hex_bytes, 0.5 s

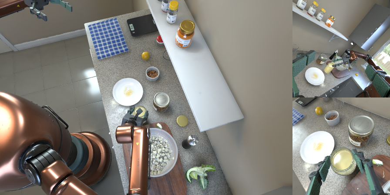R -31 1011 310, 20 76 61, 95 0 -30, 66. L -407 693 697, 82 7 -57, -51 -39 -77, 138. Camera 1156, 1 93 36, 100 -1 0

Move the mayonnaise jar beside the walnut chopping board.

7E57F982B80080080066375183A9CD81B6A38414A3
